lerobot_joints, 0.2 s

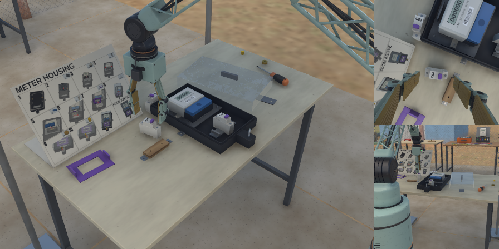R joints -12 54 75 0 51 -91, 955 202 106, 0 -1 -100, -97 -23 0, 99. Torso joints 158. Camera 82 963 966, 52 -58 -62, -74 -67 0
{"j1.pos": -12.4, "j2.pos": 54.4, "j3.pos": 74.9, "j4.pos": -0.4, "j5.pos": 50.8, "j6.pos": -90.9, "grip.pos": 56, "t1.pos": 157.6}

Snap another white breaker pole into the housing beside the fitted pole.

{"j1.pos": -12.4, "j2.pos": 54.8, "j3.pos": 74.9, "j4.pos": -0.3, "j5.pos": 50.3, "j6.pos": -90.9, "grip.pos": 56, "t1.pos": 157.6}
